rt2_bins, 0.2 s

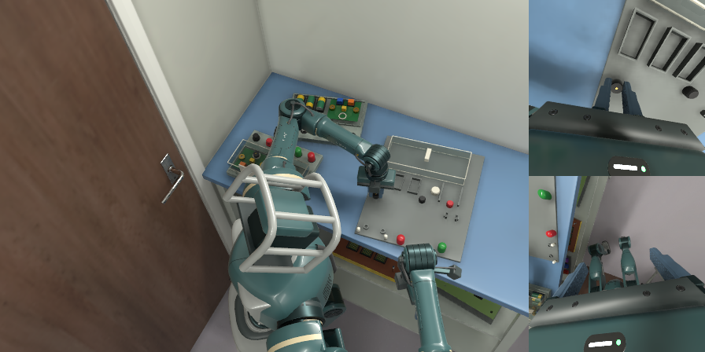R 334 -113 1103, 0 0 -100, 0 -100 0, 110. L 357 303 886, 1 0 -100, 92 -38 0, 20. Base. Camera 93 -585 2477, -4 55 -84, 98 -15 -15

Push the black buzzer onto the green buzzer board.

0 128 128 128 128 128 128 0 127 136 151 128 129 132 255 128 128 128
